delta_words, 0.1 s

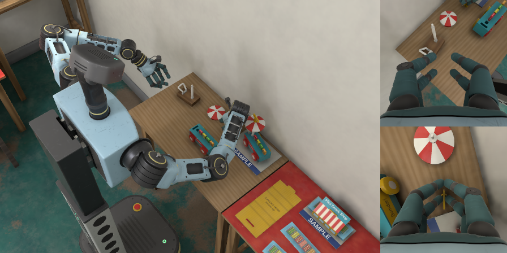R 149 1545 1115, -12 93 35, 94 0 33, 0, tips 19 -6 132, 19 8 132, -19 10 131, -19 -8 131. L -139 1428 1273, 63 77 -13, -19 0 -98, 25, tips 19 21 131, 19 -21 131, -19 -21 131, -19 21 131. Base. Camera 1578, -1 81 58, 100 2 0

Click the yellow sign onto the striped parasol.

R left 2 up 20 away 5 cw 3 open 1t500504498i500495498m500493498r500507498 L right 0 open 1t500500500i500500501m500500500r500501500 B500500500
